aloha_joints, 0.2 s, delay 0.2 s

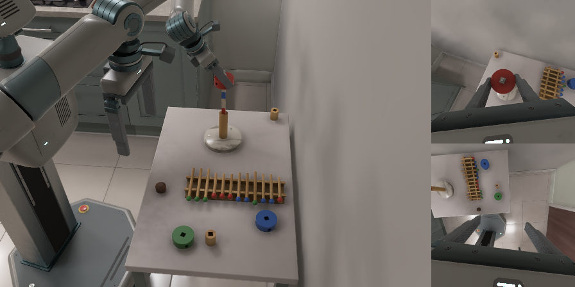R joints 133 32 -94 96 -51 105 -113, 498 -156 483, 0 0 -100, 0 -100 0, 128. L joints 123 56 -108 131 -101 98 -70, 546 358 281, 42 35 -84, 64 -77 0, 66. Torso joints 602. Base. Camera 861 -749 1082, -22 69 -69, 95 30 0
[2.145, 0.977, -1.882, 2.285, -1.759, 1.708, -1.221, 0.51, 2.325, 0.566, -1.633, 1.670, -0.893, 1.836, -1.964, 1.00, 0.602, 0.000, 0.000, 0.000]

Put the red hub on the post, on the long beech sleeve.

[1.985, 0.980, -1.987, 2.342, -1.970, 1.618, -1.105, 0.43, 2.324, 0.565, -1.633, 1.669, -0.893, 1.835, -1.965, 1.00, 0.602, 0.000, 0.000, 0.000]
